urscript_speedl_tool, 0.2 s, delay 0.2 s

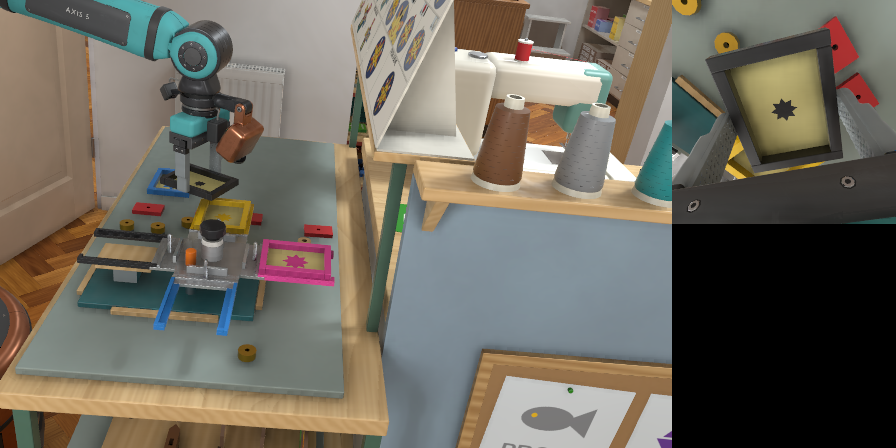R -187 498 1090, 0 100 1, 44 -1 90, 83. Camera 620, 5 46 89, 99 -11 0

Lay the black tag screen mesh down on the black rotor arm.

speedl(in_tool([0.037, -0.264, -0.021, 0.00, -0.01, -0.59]), a=5)
rq_move(85)
